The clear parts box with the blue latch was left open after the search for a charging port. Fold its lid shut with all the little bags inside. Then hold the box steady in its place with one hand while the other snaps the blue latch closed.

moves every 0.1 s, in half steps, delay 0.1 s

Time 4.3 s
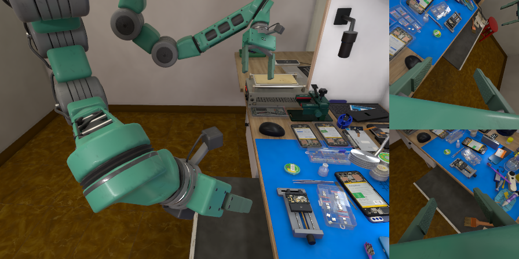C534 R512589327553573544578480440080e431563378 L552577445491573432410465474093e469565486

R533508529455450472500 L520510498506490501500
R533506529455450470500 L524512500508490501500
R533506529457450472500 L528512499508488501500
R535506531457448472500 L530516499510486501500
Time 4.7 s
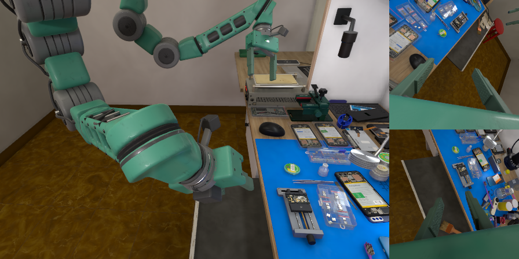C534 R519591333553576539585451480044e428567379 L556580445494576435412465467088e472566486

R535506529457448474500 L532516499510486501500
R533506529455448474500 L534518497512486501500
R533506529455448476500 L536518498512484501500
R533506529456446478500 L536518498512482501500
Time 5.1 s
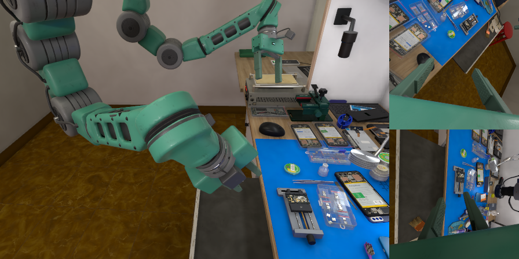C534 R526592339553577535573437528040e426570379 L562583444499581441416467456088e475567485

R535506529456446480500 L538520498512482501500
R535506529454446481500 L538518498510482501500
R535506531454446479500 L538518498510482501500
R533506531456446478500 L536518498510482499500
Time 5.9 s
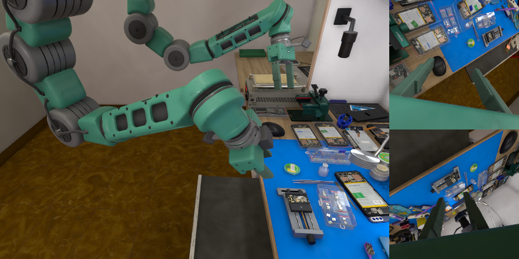C534 R540595350553581524508467594040e426575374 L577591444511589455430475433088e482568483

R533504531456444486500 L534518497510482499500
R533506529457444488500 L534518497510482499500
R533506529455444488500 L534518497510482499500
R533508529455444488500 L534516495508482497500
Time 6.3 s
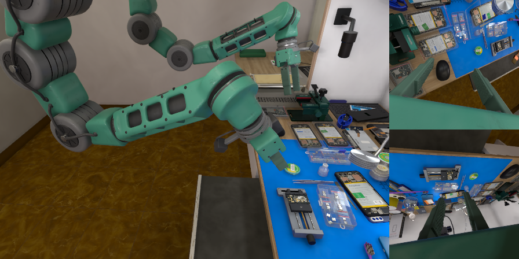C534 R547596357553583520468498595040e429576372 L584594443516592463440480423088e486568481

R533506531455442488500 L530520495508482497500
R533506529457444488500 L530518495508484497500
R535504529457442488500 L530520495508484497500
R535504529457442490500 L529518493508484497500
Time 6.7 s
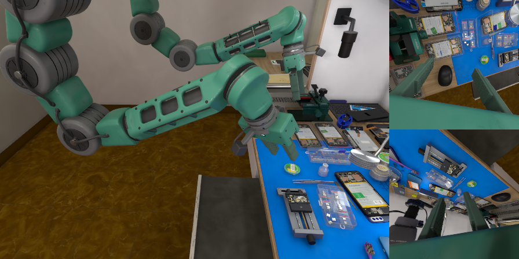C534 R553597363552584514435528571040e433578370 L591598442521593471449485415088e489567479

R533506529455442492500 L527518493508484497500
R533506529455444494500 L525518491508484497500
R533506529455442496500 L527518491508484495500
R533504529457442496500 L525520491506484495500
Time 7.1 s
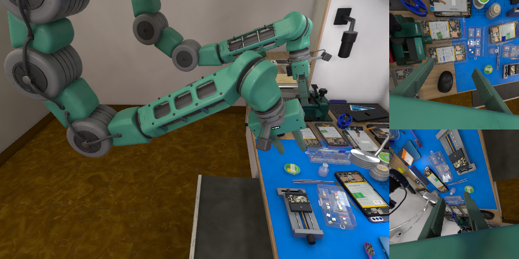C534 R560598369552585509417548527040e439578369 L596602441526594479459491409088e491567477

R533506529457442496500 L527518491506484495500
R533506529458442498500 L523518492506484497500
R533506529456442498500 L523516494506486495500
R535506529456442498500 L521514494506486495500
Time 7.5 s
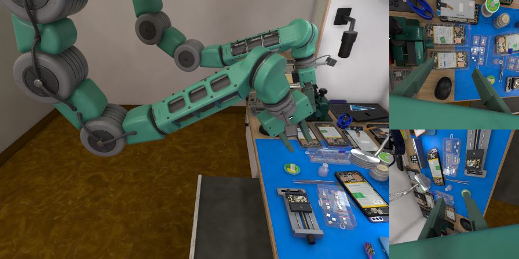C534 R567600374551586505417551477040e446578370 L602606439530594486469496405088e494566474

R535508529458442498500 L520514494506488495500
R540514522458442498500 L518512494504488498500
R546524516456442498500 L518510496504490498500
R552534513456442500500 L514510497504492498500
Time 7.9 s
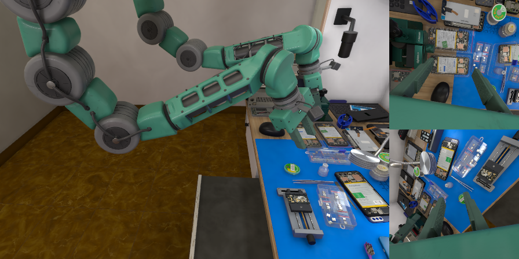C534 R574601380551586499436537433040e453577371 L606609438534594492478500402088e496565472

R555542507458442504500 L510508497504494498500
R553542503462448504500 L508506497502494498500
R544536502468456503500 L508506497
R530526501476468502500 L506504497500496500500
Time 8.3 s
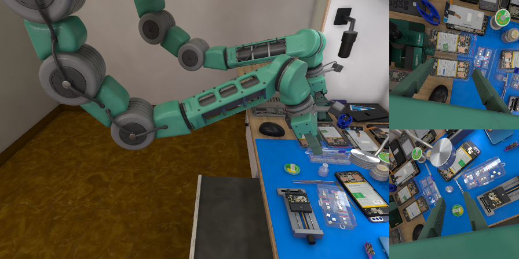C534 R585609381551586494468512406040e462576373 L608610437535593496483502402088e498564471

R520516500484478502500 L504502500
R510508499
hold
hold
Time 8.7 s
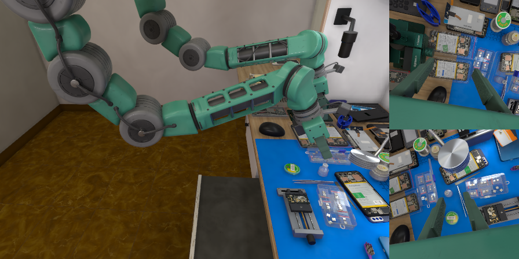C534 R590613382551586492485500401040e466575374 L609611437535593497485502401088e498564471

hold
hold
R506508499
R512518497 L500502498
R522532496 L502502498
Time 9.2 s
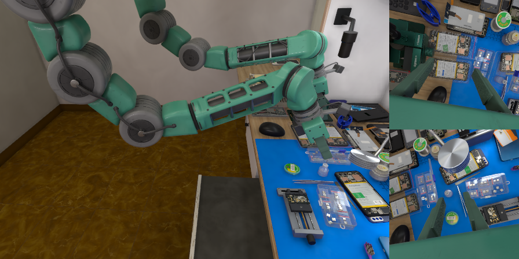C534 R590614382551586492484500401040e466575374 L609611437535593497485502401088e498564471

R528538497 L502504498
R529540505 L504504498
R524530518 L504506498
R518518534 L504506496
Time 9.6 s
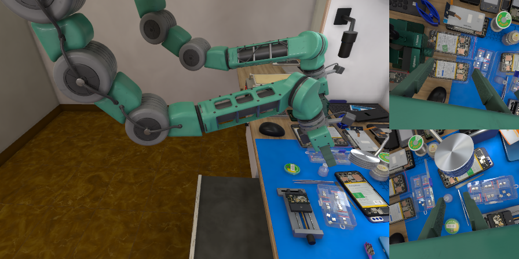C534 R595621381551586492484500401040e470574374 L609611436535594497485502401088e499564471

R513506549 L504508496
R510500557 L506510495
R508502558 L506510497
R508506556 L506512495
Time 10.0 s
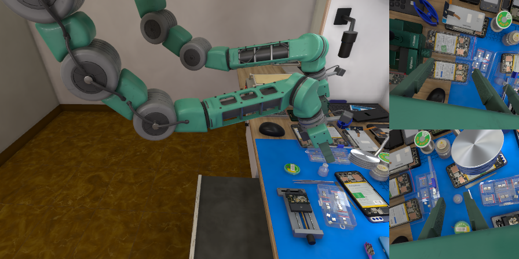C534 R598623390551586492484500401040e473572377 L610613436535593497485502401088e500564470

R509510549 L506514495
R506516544 L508514495
R506520538 L508514495
R505522530 L506516495
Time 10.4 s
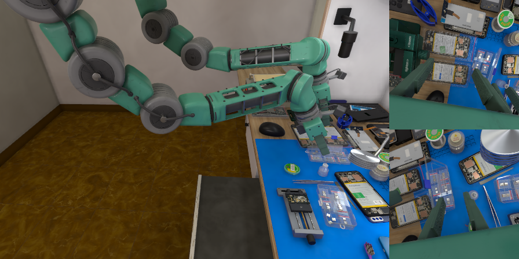C534 R600625400551586492484500401040e476570380 L612616435535594497485502401088e501563470

R505522526 L504518498
R502522520 L506514497
R502520518 L506514499
R501522514 L504514500
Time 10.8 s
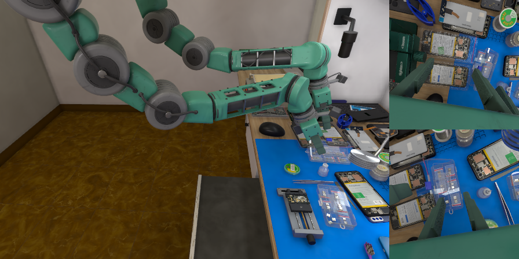C534 R601629406551586492484500401040e478569383 L613619434535594497485502401088e502563469

R501520510 L504516500
R501516508 L504512498
R503512506 L504510498
R500510504 L504508500
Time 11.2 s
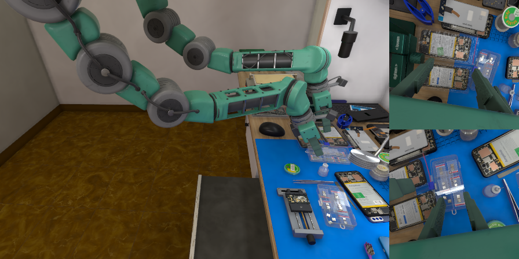C534 R601633408551586492484500401040e479568384 L614622434535594497485502401088e503563469

R500508502 L502508500
R500506500 L502506500
R500508500 L500506500
R498510500
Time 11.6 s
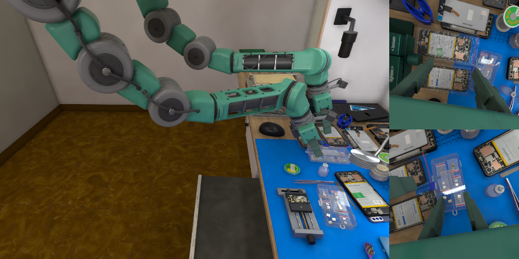C534 R601634408551586492484500401040e480568384 L614623434535594496485502401088e503562469

L500502500
hold
hold
hold
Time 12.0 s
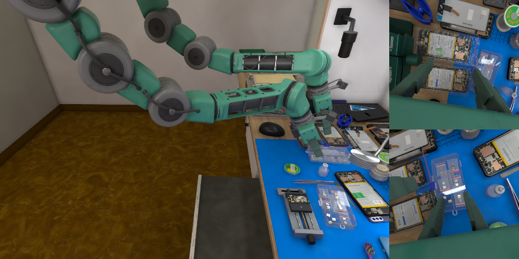C534 R602634408551585492484500401040e480568384 L614624433535593497485502401088e503562469

L500500502
hold
hold
L498500502
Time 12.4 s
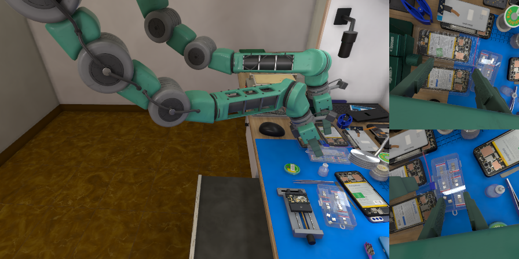C534 R602634408551585492484500401040e480568384 L614624434535593496485502401088e503562469

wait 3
R496496504500504502539
R497484510500506502540
R501482510500506500540
R502490504500502500540
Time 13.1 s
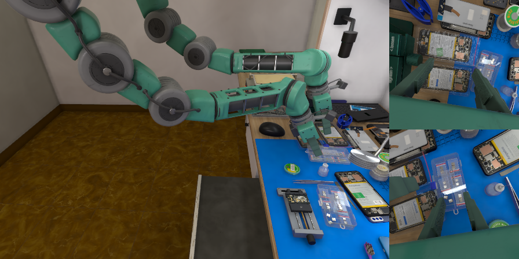C534 R601633409551586491482500402040e480568385 L614624434535594497485502401088e503563469

R500500498500500500540
R500500498500500500533
R500500500
hold
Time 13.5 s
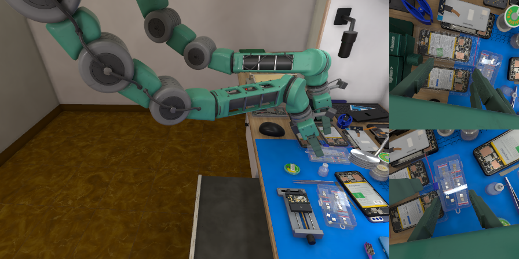C534 R601632410551586490481500402068e480567385 L614624434535593496485502401088e503563469

hold
L500502500
R500506500 L504508498502502498500
R500512500 L508516495
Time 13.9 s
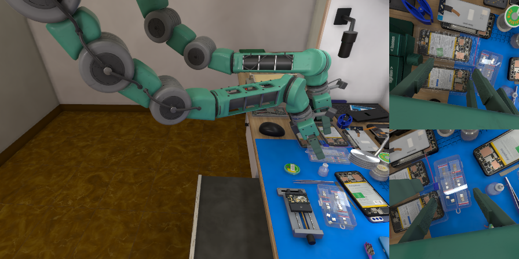C534 R601632410551586490481500402083e480567385 L614624434535593496485502401088e503563469

R500516500 L509522493500504500500
R500516498500500500496 L509522493
R500512500 L510518495500504500500
L508514495
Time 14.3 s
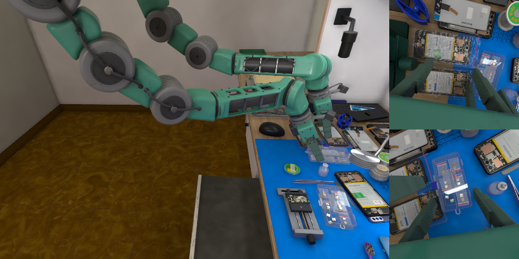C534 R601635410551586490481500402083e481567385 L616628433536593496482503402088e505562468

L504510496
hold
hold
R500500500500500500483
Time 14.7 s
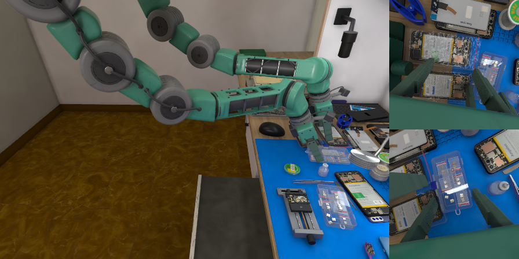C534 R601635410551586490481500402079e481567385 L617630432536593496481503402088e506561467

hold
hold
hold
R500500500
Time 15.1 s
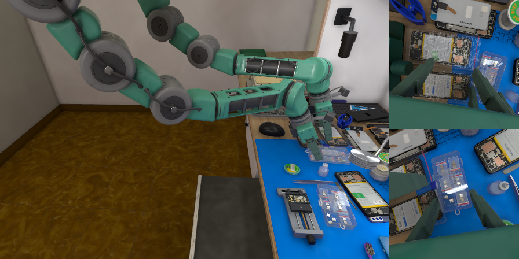C534 R601635410551586490481500402067e481567385 L617630432536593496481503402088e506561467

R500500500500500500495
hold
hold
hold
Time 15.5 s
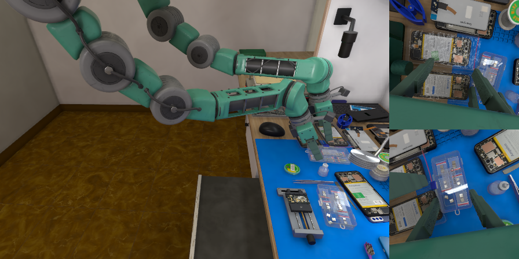C534 R601636410551586490481500402066e481567385 L617630432536593496481503402088e506561467

hold
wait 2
L500504498
L500508498
L500514498
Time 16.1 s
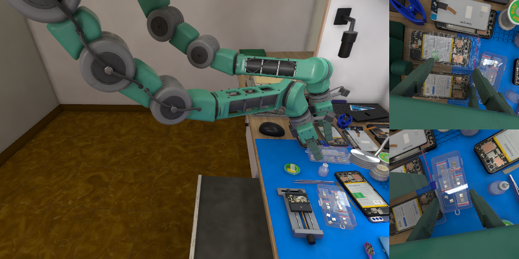C534 R601636410551586490481500402066e481567385 L617630432536593496481503402088e506561467

L500518500
L500518500
L500516500
L500512496
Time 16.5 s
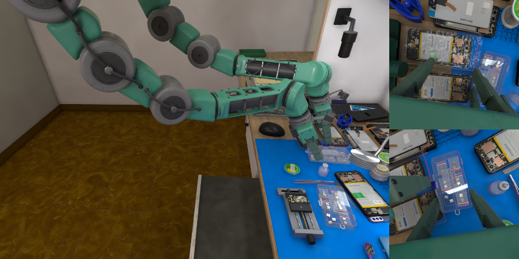C534 R601636410551586490481500402066e481567385 L617633432536593496481503402088e507561467

L499508494
R500500502 L497504492
L497502490
R500500504 L497502488
